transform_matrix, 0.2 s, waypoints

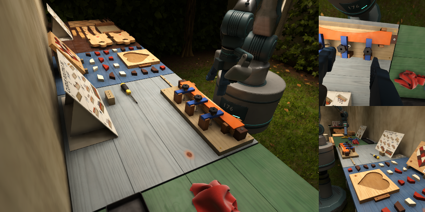R 397 7 208, 1 -1 -100, 55 83 0, 83. Base. Camera 1054 260 597, -62 -53 -58, -66 75 3
matrix: -0.833 0.553 0.009 0.397 0.553 0.833 -0.005 0.007 -0.010 0.001 -1.000 0.208; gripper: 0.083
base: 0.000 0.000 0.000

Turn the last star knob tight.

matrix: -0.833 0.553 0.005 0.396 0.553 0.833 -0.005 0.006 -0.007 -0.001 -1.000 0.250; gripper: 0.090
